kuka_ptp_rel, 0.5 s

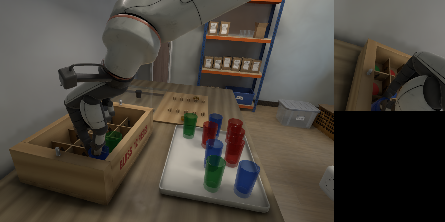R joints 5 33 85 -42 41 44, 775 -109 90, -3 4 -100, 79 -62 -5, 0, tips 21 55 176, 23 75 178, 9 64 89, -15 60 80, -31 59 72. Torso joints 475. Base. Camera 626 284 376, -5 -91 -42, -100 3 6

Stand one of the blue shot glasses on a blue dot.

SET_thumb({thumb_x -1.2, thumb_y -9.6, thumb_z 2.2})
SET_index({index_x -1.2, index_y 9.1, index_z 2.5})
